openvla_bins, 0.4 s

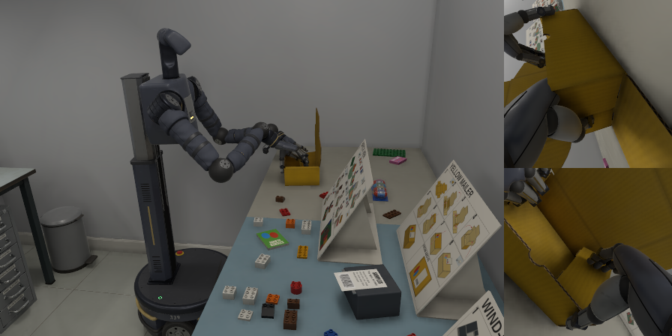R 185 -3 1814, 24 96 14, 96 -26 8, 91, tips 16 -6 124, 21 99 125, 4 99 125, -12 99 122, -28 100 105. L 250 -46 1999, 87 48 10, 8 -35 93, 0, tips 13 -46 121, 20 -57 125, 4 -57 126, -12 -57 122, -28 -54 109. Base. Camera 726, -5 -93 -36

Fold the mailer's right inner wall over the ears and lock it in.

115 130 127 134 100 135 237 128 128 128 128 128 128 128 128 128 127 129 128 128 128 128 128 128 128 128 128 128 0 128 128 128 128 128 128 128 128 128 128 128 128 128 128 128 128 128 128
